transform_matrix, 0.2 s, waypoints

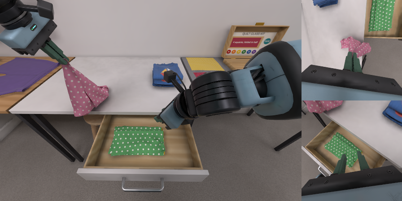R 494 -38 901, 47 38 -80, 74 -66 13, 33. L 597 285 1053, 40 -14 -91, -88 22 -42, 2. Base. Head 0 42. Camera 231 0 1204, 74 0 -67, 0 -100 0
right matrix: 0.478 0.743 0.469 0.494 0.652 -0.658 0.377 -0.038 0.589 0.125 -0.799 0.901; gripper: 0.033
left matrix: -0.258 -0.881 0.396 0.597 -0.965 0.218 -0.144 0.285 0.040 -0.420 -0.907 1.053; gripper: 0.002
base: 0.000 0.000 0.000
head: 0.000 0.733

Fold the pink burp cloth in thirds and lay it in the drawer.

right matrix: 0.480 0.741 0.469 0.494 0.651 -0.659 0.376 -0.038 0.588 0.125 -0.799 0.901
left matrix: -0.309 -0.861 0.404 0.599 -0.951 0.280 -0.129 0.296 -0.002 -0.424 -0.905 1.047; gripper: 0.000
